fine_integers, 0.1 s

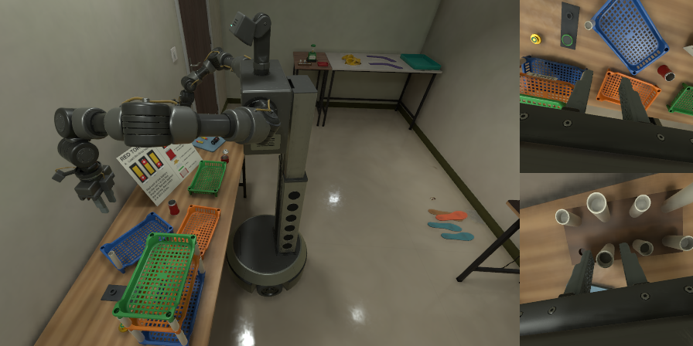R 536 -533 95, 34 -4 -94, -13 -99 0, 36. L 577 412 336, 0 1 -100, -13 -99 -1, 36. Base. Camera 135 1001 943, -6 -76 -65, -100 8 1
53633,-53306,9468,30650,-1977,5407,3575,57674,41223,33586,-31286,1976,15,3643,0,0,0

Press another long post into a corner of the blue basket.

54173,-53315,8166,30653,-1973,5401,3575,57664,41209,33593,-31289,1999,10,3643,9,0,-4
